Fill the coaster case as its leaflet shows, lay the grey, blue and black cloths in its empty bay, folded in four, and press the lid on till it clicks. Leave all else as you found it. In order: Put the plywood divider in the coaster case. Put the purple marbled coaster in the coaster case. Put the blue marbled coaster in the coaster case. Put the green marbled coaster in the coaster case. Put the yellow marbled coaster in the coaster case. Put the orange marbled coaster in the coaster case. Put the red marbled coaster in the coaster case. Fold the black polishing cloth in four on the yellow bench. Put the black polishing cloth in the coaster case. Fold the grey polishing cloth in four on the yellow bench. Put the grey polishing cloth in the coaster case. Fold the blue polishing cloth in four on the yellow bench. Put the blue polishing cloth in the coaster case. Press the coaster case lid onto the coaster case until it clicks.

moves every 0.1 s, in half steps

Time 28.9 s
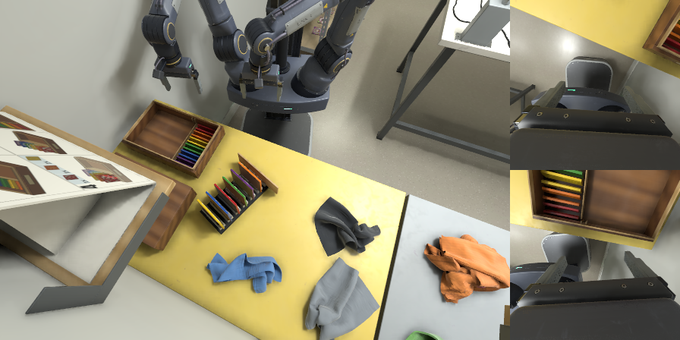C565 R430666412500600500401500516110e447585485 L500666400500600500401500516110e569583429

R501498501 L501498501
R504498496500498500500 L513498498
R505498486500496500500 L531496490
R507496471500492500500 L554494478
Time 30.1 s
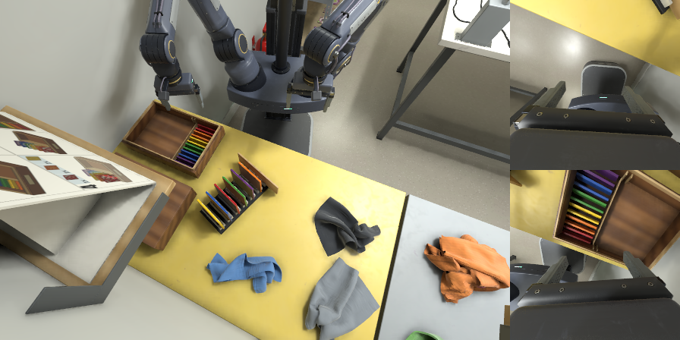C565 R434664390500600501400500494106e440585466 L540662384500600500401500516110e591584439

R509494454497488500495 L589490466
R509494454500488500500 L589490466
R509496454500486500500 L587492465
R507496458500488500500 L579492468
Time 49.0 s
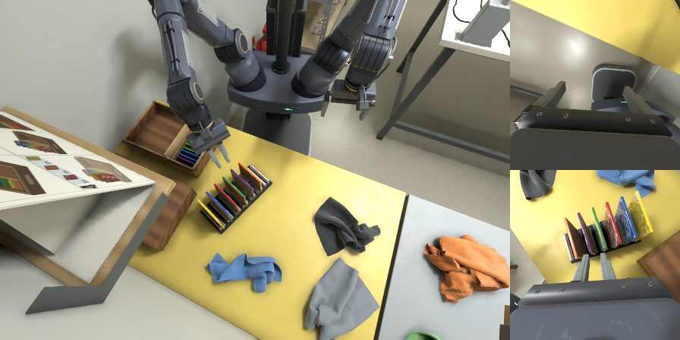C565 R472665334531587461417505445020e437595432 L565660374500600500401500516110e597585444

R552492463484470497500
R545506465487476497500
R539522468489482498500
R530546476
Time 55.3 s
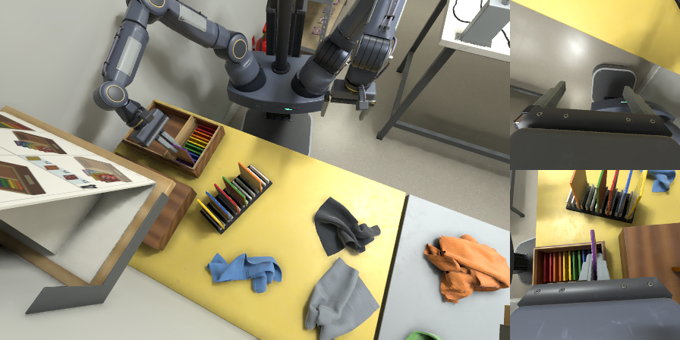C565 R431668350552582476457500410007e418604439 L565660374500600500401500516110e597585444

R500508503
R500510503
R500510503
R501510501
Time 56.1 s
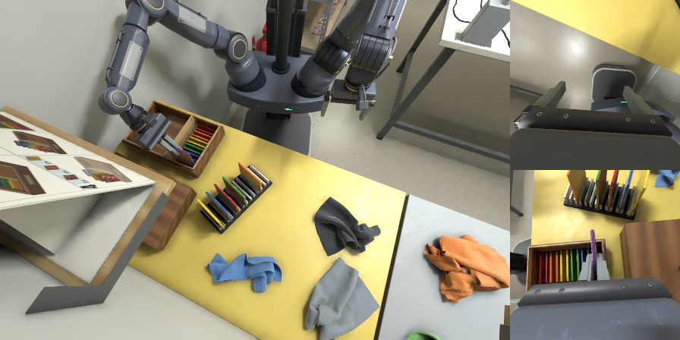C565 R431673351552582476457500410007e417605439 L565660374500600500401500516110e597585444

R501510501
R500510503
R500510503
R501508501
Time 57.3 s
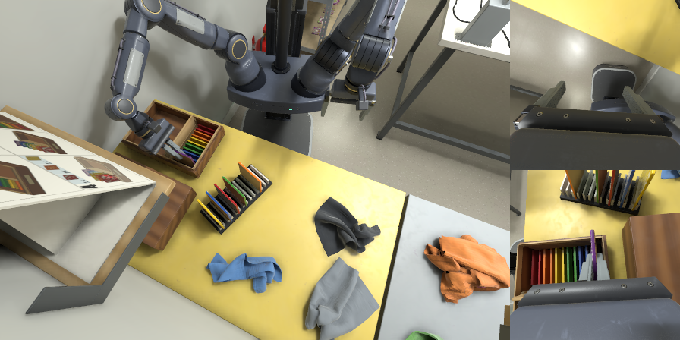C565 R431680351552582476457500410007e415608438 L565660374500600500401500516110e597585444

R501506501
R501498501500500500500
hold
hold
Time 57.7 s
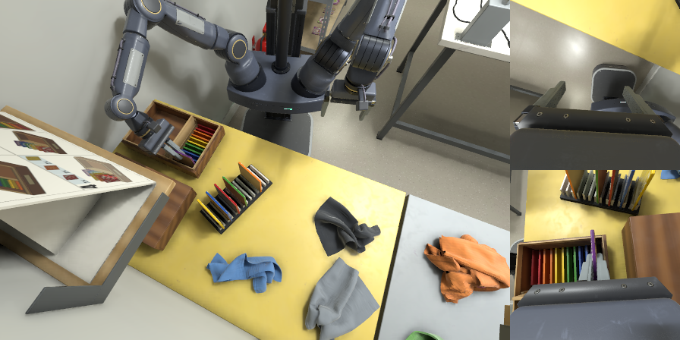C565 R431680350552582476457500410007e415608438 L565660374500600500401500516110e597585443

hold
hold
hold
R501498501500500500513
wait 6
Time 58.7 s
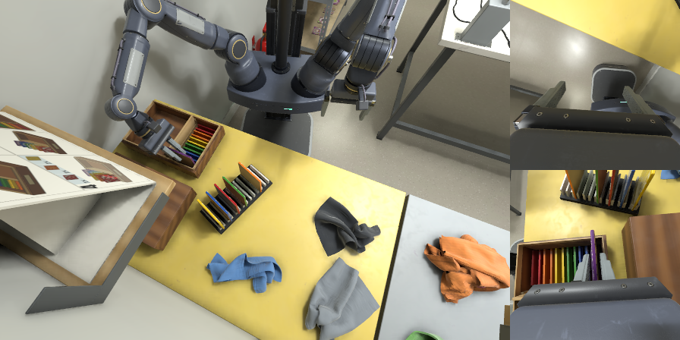C565 R431680350552582476457500410020e415608438 L565660374500600500401500516110e597585444

hold
hold
hold
hold
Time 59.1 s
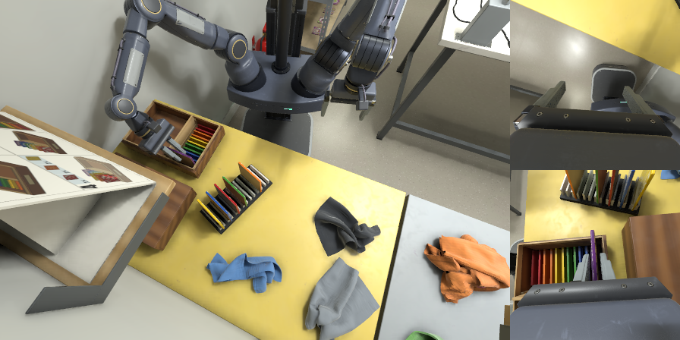C565 R431680350552582476457500410020e415608438 L565660374500600500401500516110e597585444

R501482501
R501464501
R501442501
R504432498
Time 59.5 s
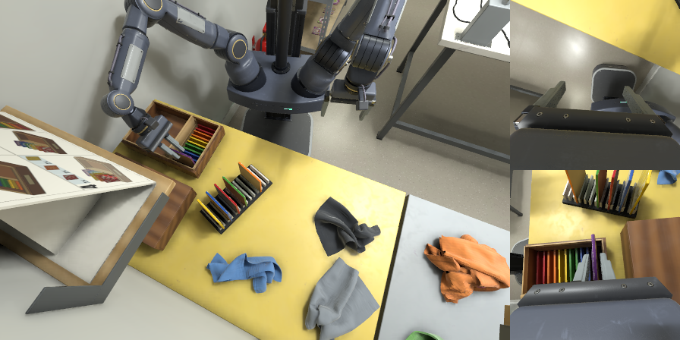C565 R431674350552582476457500410020e416606439 L565660374500600500401500516110e597585444

R517444481499504501500
R533470460500510500500
R545486443500514500500
R549492439500514500500
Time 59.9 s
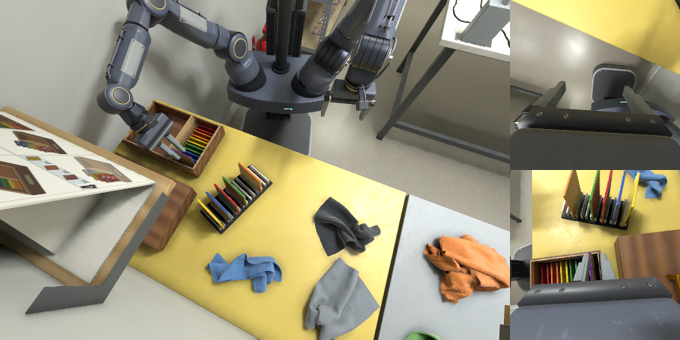C565 R436666343550582473452500412020e419605436 L565660374500600500401500516110e597585443

R549494439500514500500
R549496439500516500500
R550494437499516501500
R549496439499516501500
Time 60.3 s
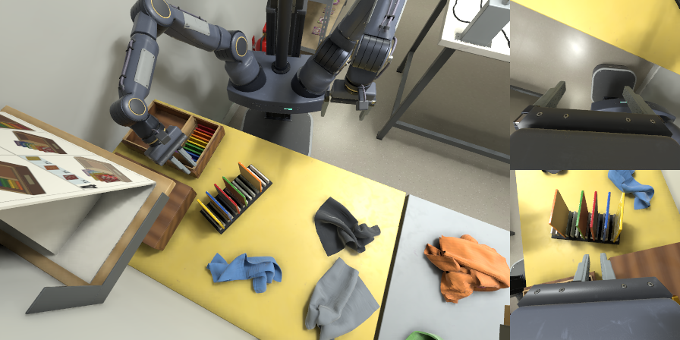C565 R445665332547582469444501417020e424607427 L565660374500600500401500516110e597585444

R550494437499516499500
R547496438499516499500
R547496438499514501500
R549498439499514501500
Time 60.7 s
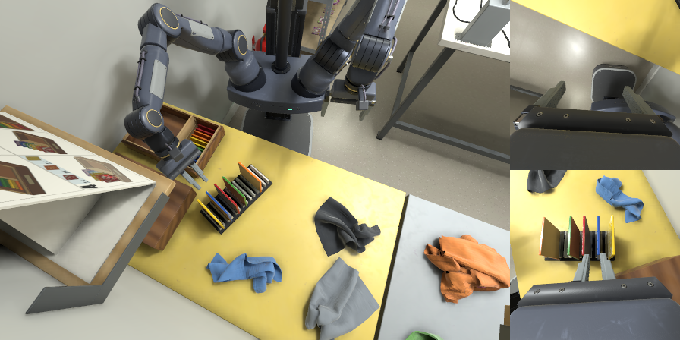C565 R456664317543582463435500424020e430610417 L565660374500600500401500516110e597585444

R545510446500512500500
R538526454499510499500
R528548469
R516560482
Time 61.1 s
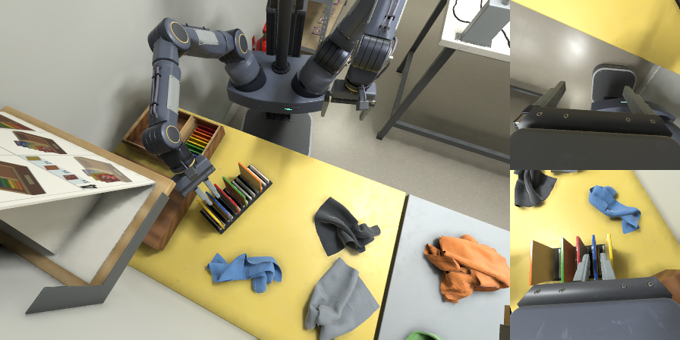C565 R465670307541582460430500429020e436614409 L565660374500600500401500516110e597585444

R508556494
R503544500
R500522503
hold
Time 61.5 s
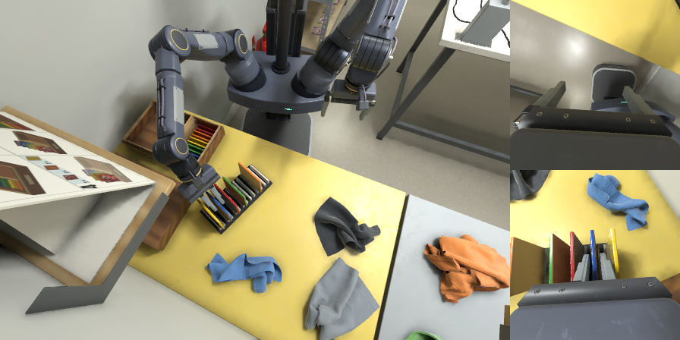C565 R466679306541582460430500429020e435617407 L565660374500600500401500516110e597585444

hold
hold
R499498501500500500494
hold
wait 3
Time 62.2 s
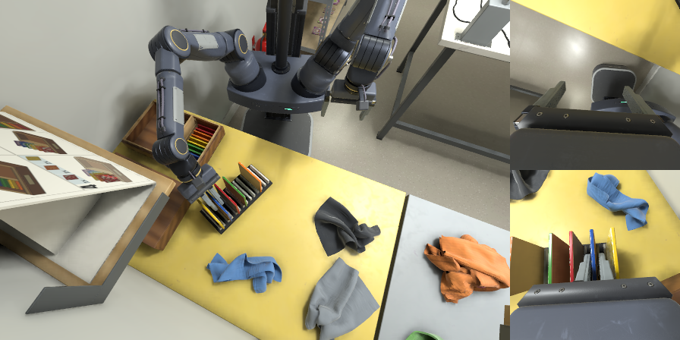C565 R465679306541582460430500429014e435617407 L565660374500600500401500516110e597585444

R501498501500500500495
hold
R501498501500500500497
hold
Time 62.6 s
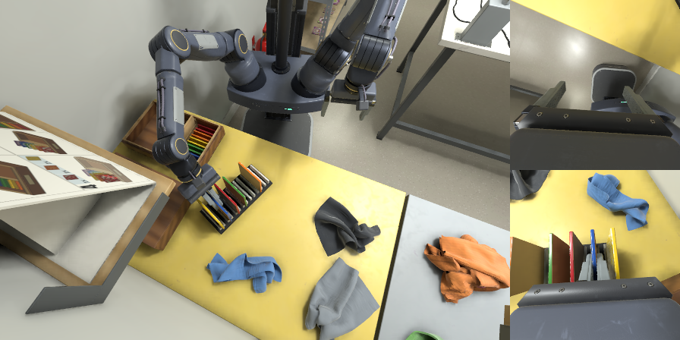C565 R466679306541582460430500429007e435617407 L565660374500600500401500516110e597585444

hold
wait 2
R500482503
R499464504
R493440507
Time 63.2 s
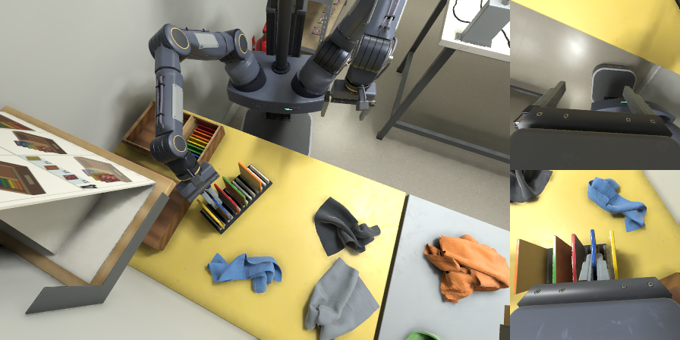C565 R465676306541582460430500429007e435616407 L565660374500600500401500516110e597585444

R488430513
R481424521
R476428530
R470428534
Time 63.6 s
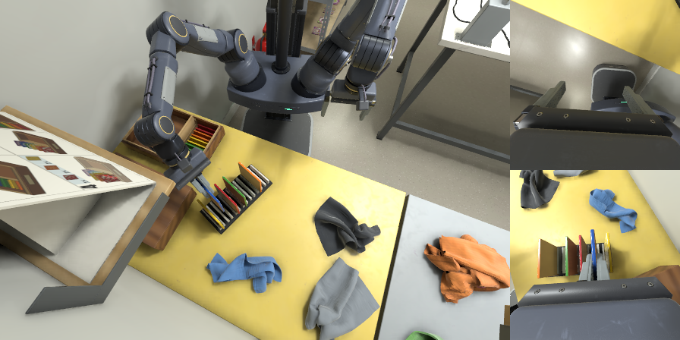C565 R461660311541582460430500429007e435611412 L565660374500600500401500516110e597585444

R468434536
R467450543500496500500
R465468555500492500500
R464484567500488500500
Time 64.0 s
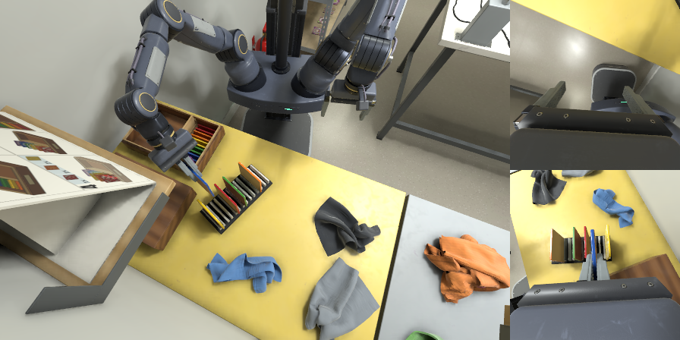C565 R454652320542582461432500427007e432606420 L565660374500600500401500516110e597585444

R463494572500484500500
R463498575500482500500
R462500573500484500500
R463498575500484500500
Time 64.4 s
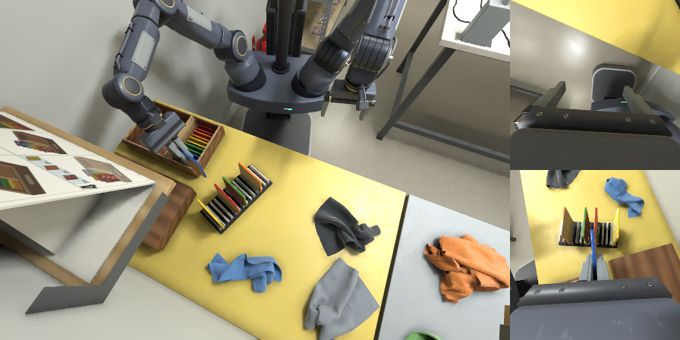C565 R447652333546582465440500420007e427602431 L565660374500600500401500516110e597585444

R463498575500484500500
R463498575500482500500
R463498575500482500500
R462498576500482500500
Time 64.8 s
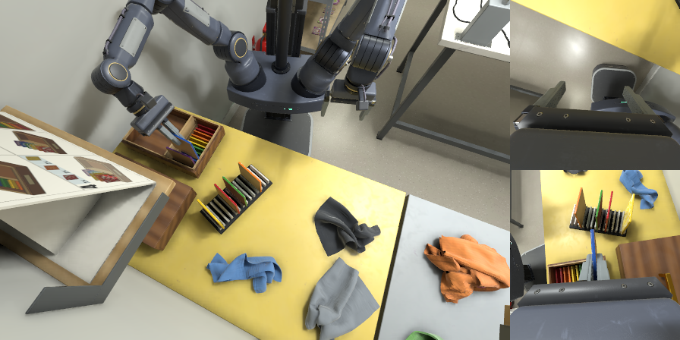C565 R438652350550582472451499413007e424598442 L565660374500600500401500516110e597585444

R465502570500484500500
R476528548
R491554522501496501500
R499560504
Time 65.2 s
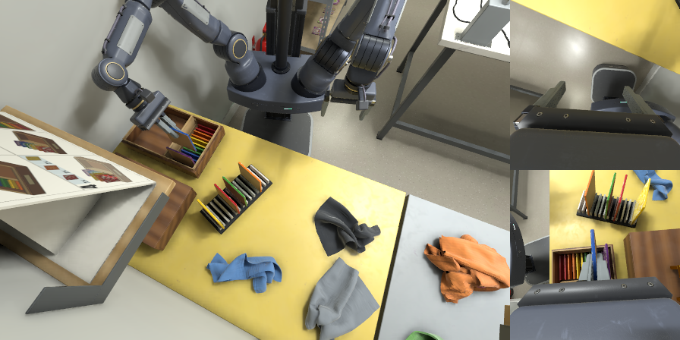C565 R434659358551582475457500410007e423597448 L565660374500600500401500516110e597585443

R500544500
R500524503
hold
hold
hold
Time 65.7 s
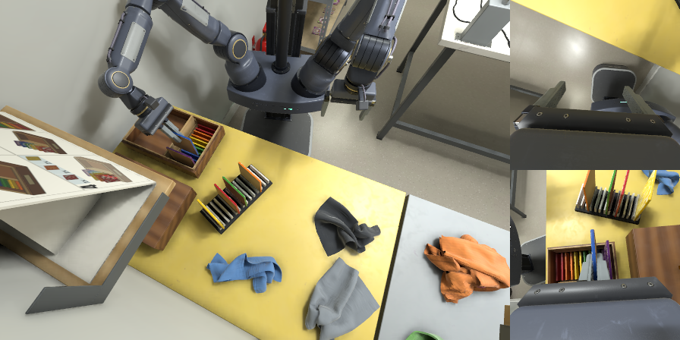C565 R434664358551582475457500410007e422598447 L565660374500600500401500516110e597585444

R500500500
R500504500
R500508500500500497500
R501510501
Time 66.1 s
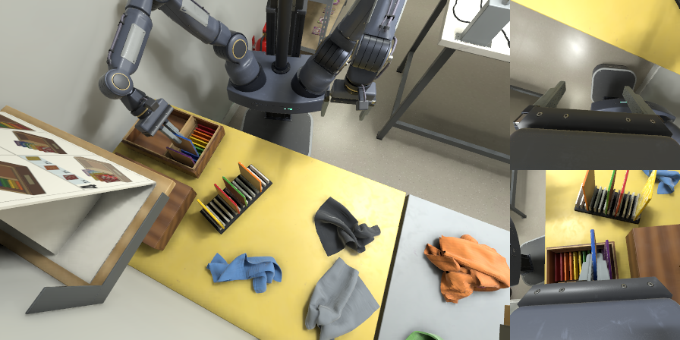C565 R434665357552582475457500410007e421599446 L565660374500600500401500516110e597585444

R501510501
R501510501
R501510501
R501510501
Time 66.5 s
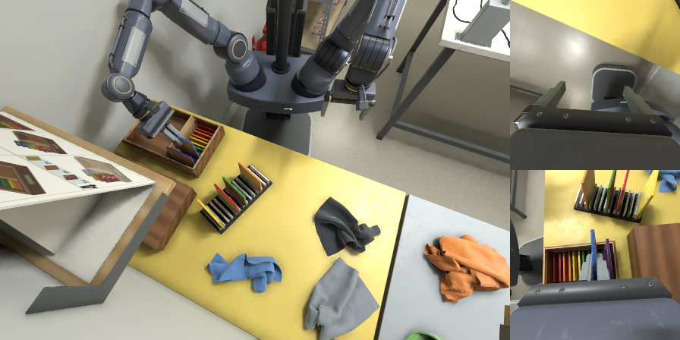C565 R434668357552582475457500410007e421600446 L565660374500600500401500516110e597585444

R501510501
R501508501
R500508503
R500510503
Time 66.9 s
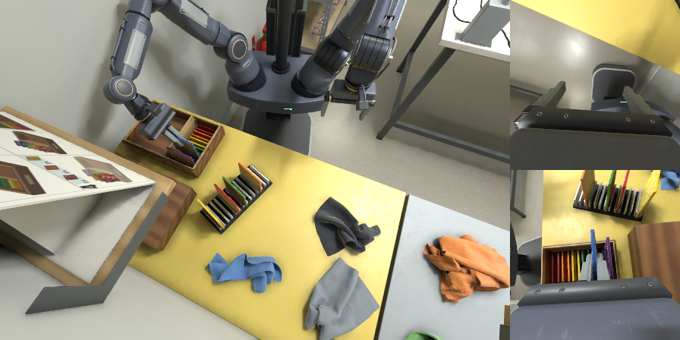C565 R434670357552582475457500410007e420600445 L565660374500600500401500516110e597585443

R501510501
R501510501
R501510501
R501510501
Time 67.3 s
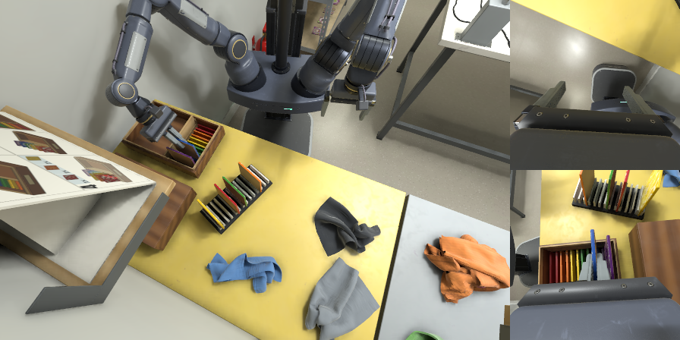C565 R434673357552582475457500410007e420601445 L565660374500600500401500516110e597585444

R501510501
R501510501
R501510501
R501508501
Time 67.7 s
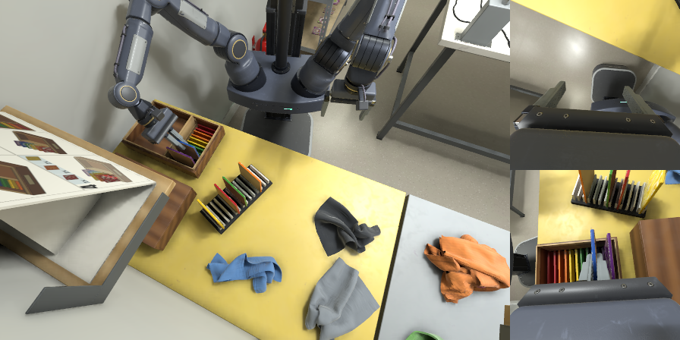C565 R434675357552582475457500410007e419601444 L565660374500600500401500516110e597585444

R503508503
R503510503
R501512501
R501510501
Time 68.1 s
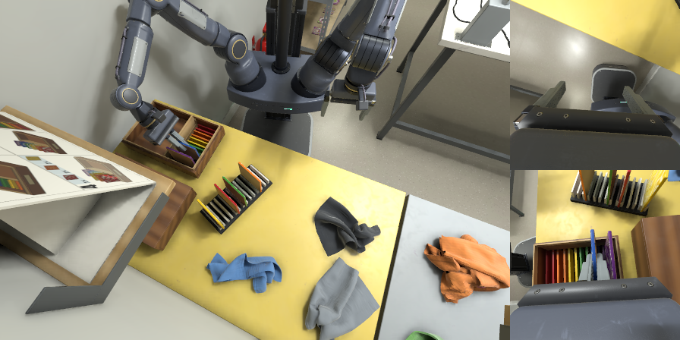C565 R434677357552582475457500410007e419602444 L565660374500600500401500516110e597585443

R501510501
R501510501
R501510501
R501510501
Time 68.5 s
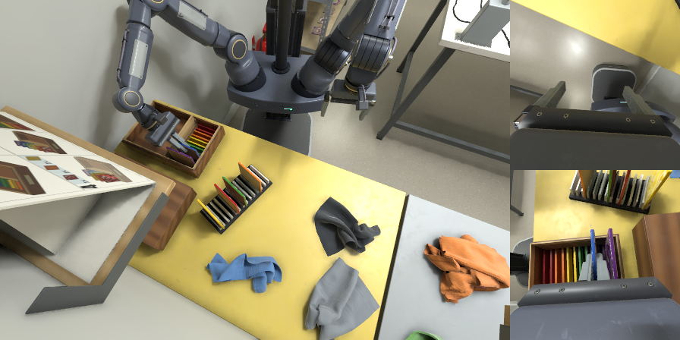C565 R434680357552582475457500410007e418603443 L565660374500600500401500516110e597585443

R501506501
R501498501
hold
hold
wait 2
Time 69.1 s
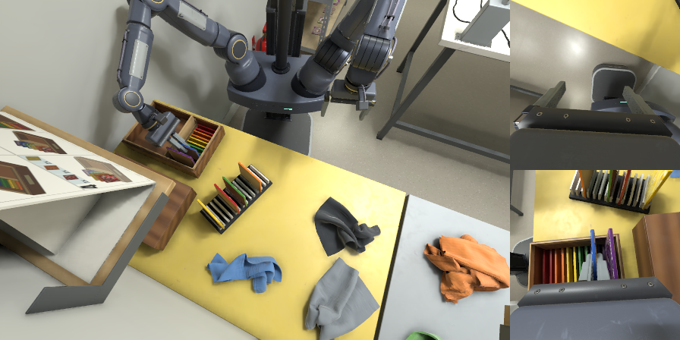C565 R434680357552582475457500410007e418603443 L565660374500600500401500516110e597585443

hold
R501498501500500500513
hold
hold
hold
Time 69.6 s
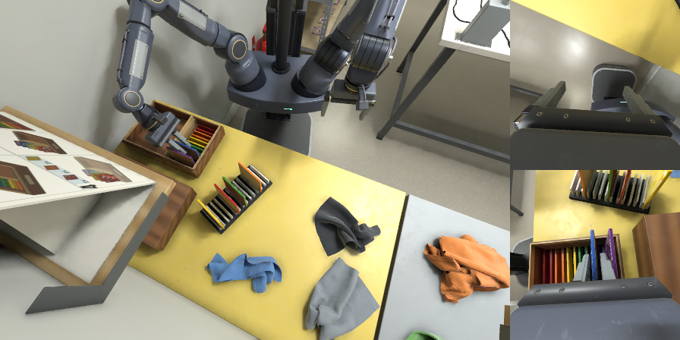C565 R434680357552582475457500410020e418603443 L565660374500600500401500516110e597585444

hold
hold
hold
R501482501
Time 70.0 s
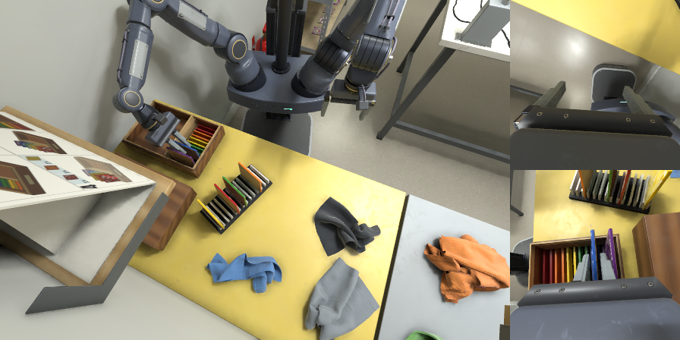C565 R434680357552582475457500410020e418603443 L565660374500600500401500516110e597585444

R501462501
R501440501
R504430498
R523446483499504501500
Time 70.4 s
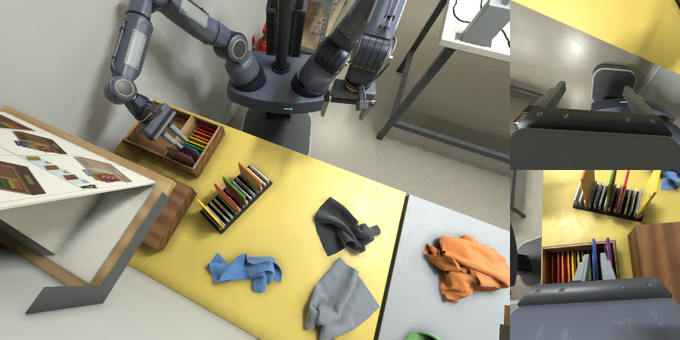C565 R435670357552582475457500410020e420600445 L565660374500600500401500516110e597585444

R543468463500510500500
R557488451500514500500
R560494447500514500500
R563496447500514500500
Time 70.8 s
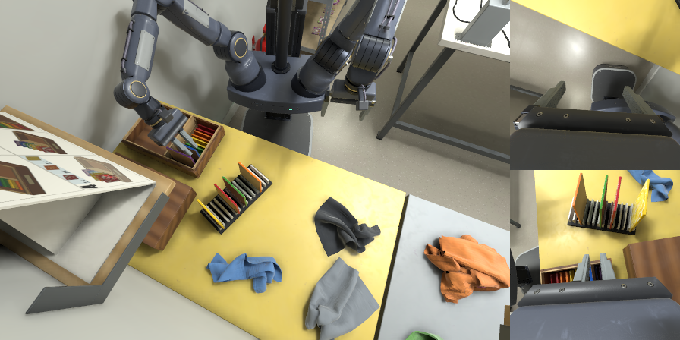C565 R446665347549582471449500414020e423599441 L565660374500600500401500516110e597585443

R563494447499516499500
R563494447499516499500
R559494448499514501500
R560494447499514501500
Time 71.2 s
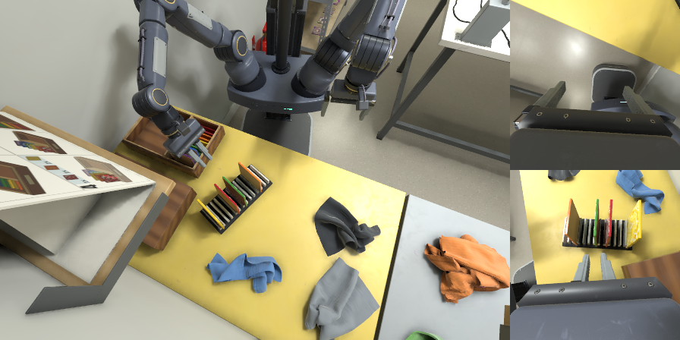C565 R459665335546582465440500420020e427600433 L565660374500600500401500516110e597585444

R563494447500516500500
R560496447500516500500
R559498448499514501500
R554508454497512500500
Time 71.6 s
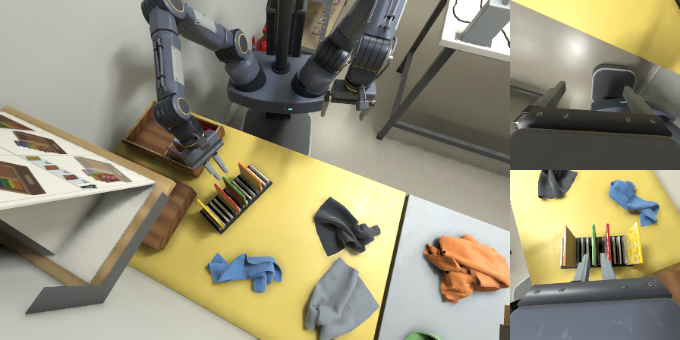C565 R472664324541582461432500427020e434601424 L565660374500600500401500516110e597585444

R547522459499508499500
R531546471500506500500
R522562482
R508560494
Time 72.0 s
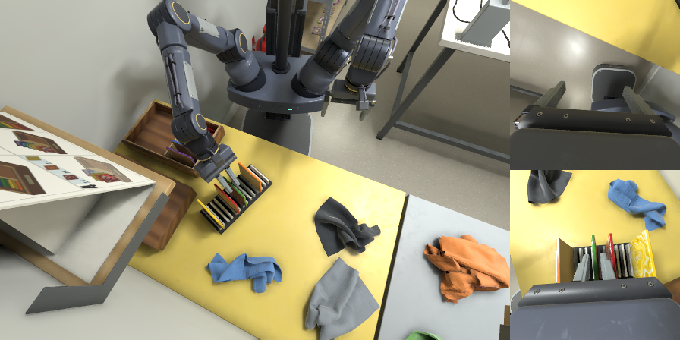C565 R478674318540582459429500429020e438605417 L565660374500600500401500516110e597585444

R501546499
R499524501
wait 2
R500498503
hold
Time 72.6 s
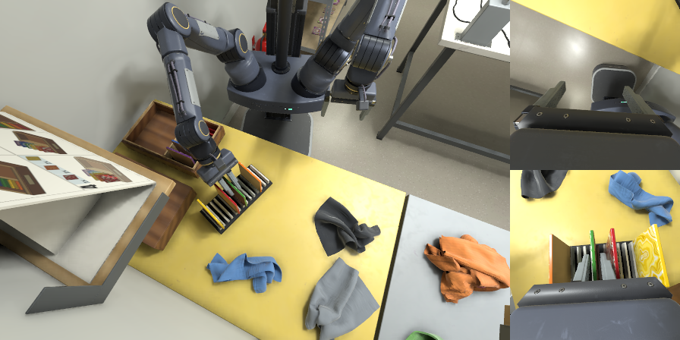C565 R478679318540582459429500429020e437607415 L565660374500600500401500516110e597585444

hold
R500498503500500500494
hold
hold
R499498501500500500495
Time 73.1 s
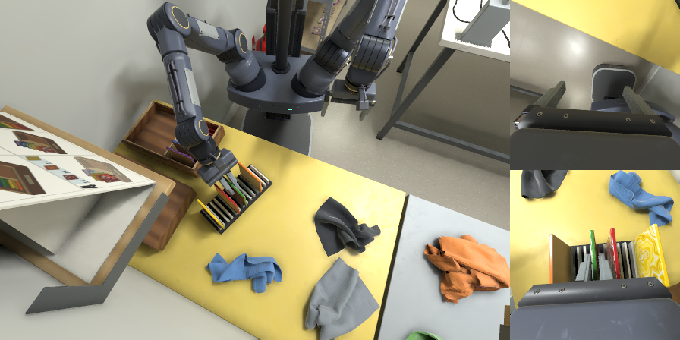C565 R478679318540582459429500429008e437607415 L565660374500600500401500516110e597585444

hold
R500500500500500500497
hold
hold
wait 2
